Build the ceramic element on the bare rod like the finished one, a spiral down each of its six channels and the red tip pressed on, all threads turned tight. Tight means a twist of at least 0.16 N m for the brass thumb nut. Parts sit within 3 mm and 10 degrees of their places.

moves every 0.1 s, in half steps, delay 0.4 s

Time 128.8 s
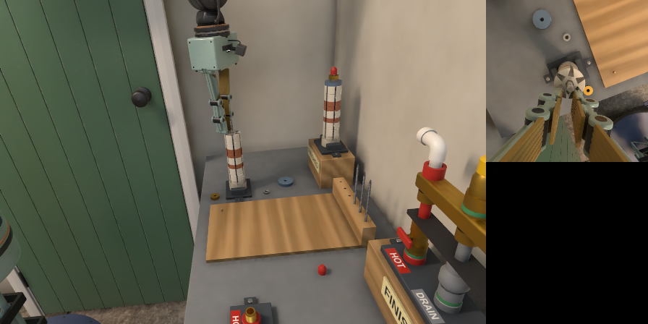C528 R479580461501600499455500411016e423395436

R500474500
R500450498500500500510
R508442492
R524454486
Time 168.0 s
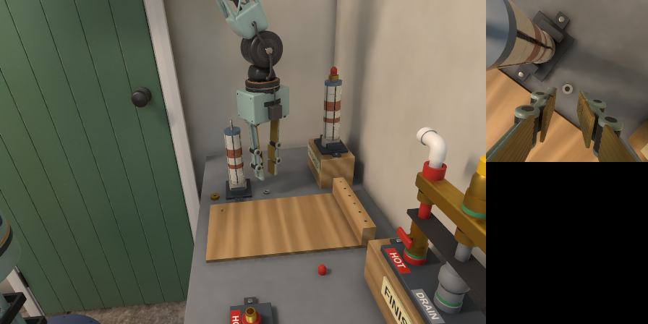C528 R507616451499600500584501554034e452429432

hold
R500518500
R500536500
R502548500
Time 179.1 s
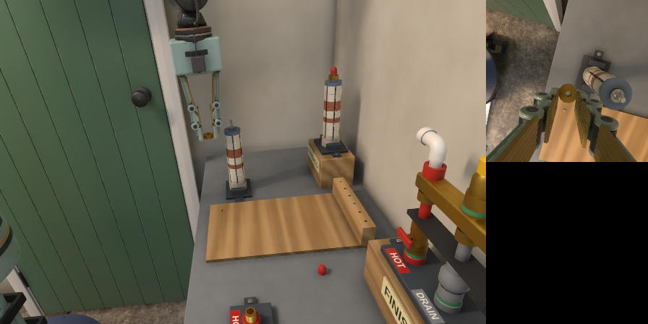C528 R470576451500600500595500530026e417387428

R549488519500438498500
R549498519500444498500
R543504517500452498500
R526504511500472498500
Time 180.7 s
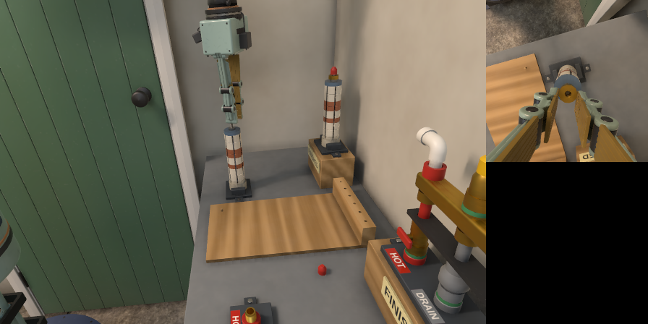C528 R488572458500600500535500594026e423393431

R500500500500500500490
hold
hold
hold
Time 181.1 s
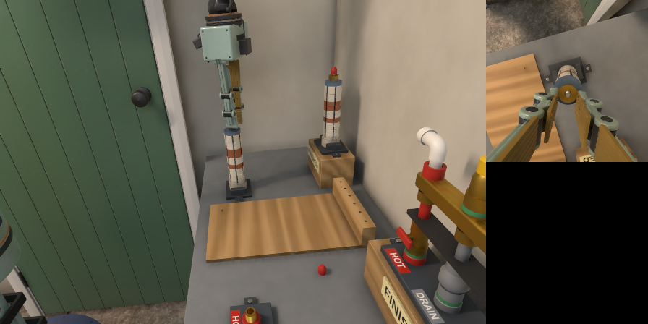C528 R488574458500600500535500594026e424394431

R500500500500510500500
R500500498500528500500
R499500496500550500500
R497500495500568500500
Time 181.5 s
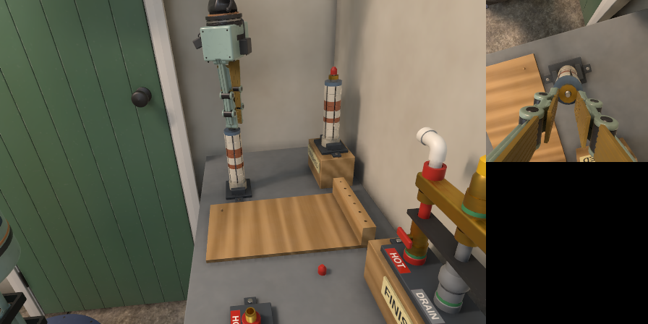C528 R487574458500600500535500594026e424394431

R495500495500578500500
R495500497500580500500
R495500497500580500500
R494498499500580500500
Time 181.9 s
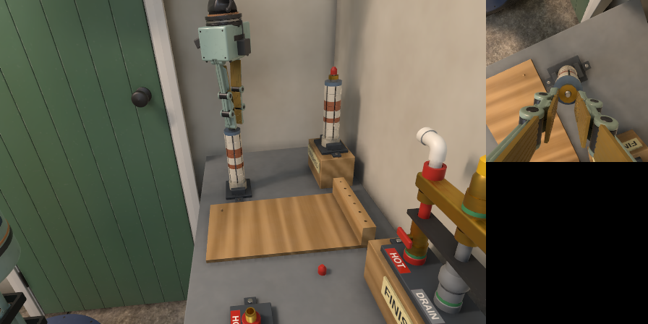C528 R487574457500600500559500580026e424393430

R494498499500580500500
R494498500500580500500
R494498500500580500500
R493498502500580500500
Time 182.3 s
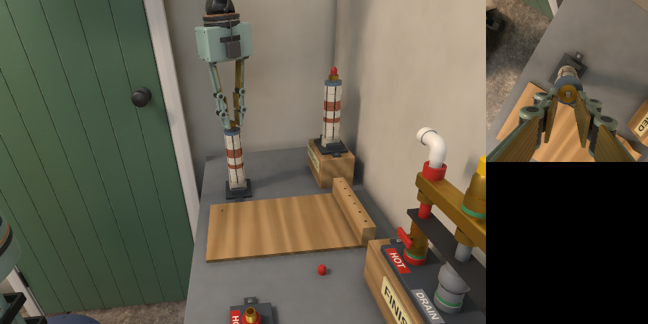C528 R486574456500600500597500524026e423392430

R493498502500580500500
R495498505500580500500
R495498505502578500500
R497498505502578500500
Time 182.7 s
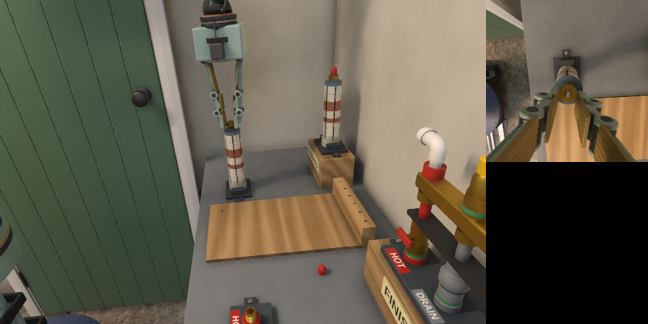C528 R484574456500600500595500470026e422392430

R497498505500578500500
R499498506500578500500
R499498506502578500500
R500498506502576500500
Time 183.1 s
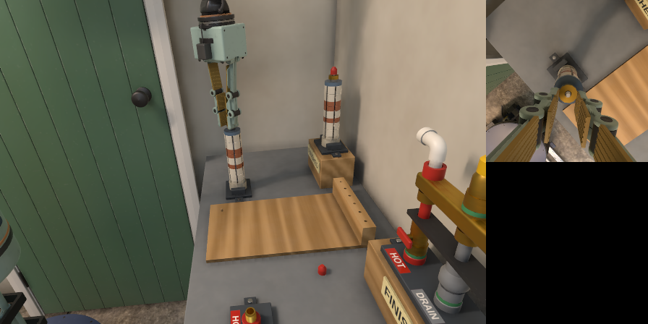C528 R483574457500600500555500416026e422392431

R500498506502576500500
R502498507502578500500
R502498507500580500500
R504498507500580500500
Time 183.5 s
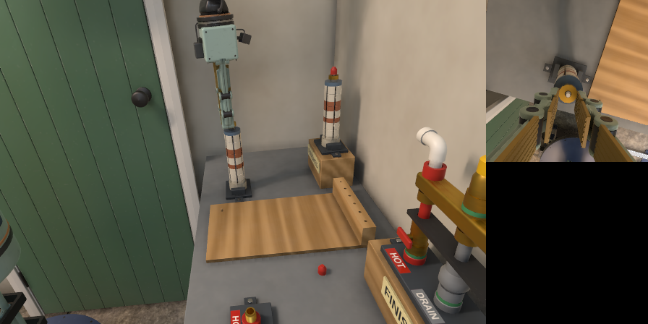C528 R482574459500600500498500400026e421392432

R505498505502578499500
R505498503500578498500
R505498503500580500500
R507498504500580498500
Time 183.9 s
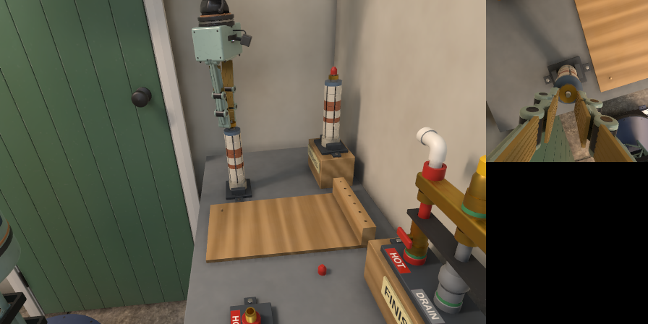C528 R483574460499600500441500419026e422392433

R508498502500580498500
R508498500500580500500
R508498500500580498500
R507498498500578498500
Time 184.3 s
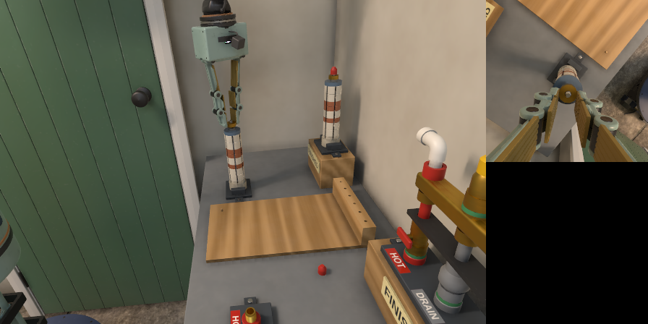C528 R484574461500600500408500461026e422393433

R507498498500578500500
R507498496498580500500
R505498495498576500500
R505498497500562500500
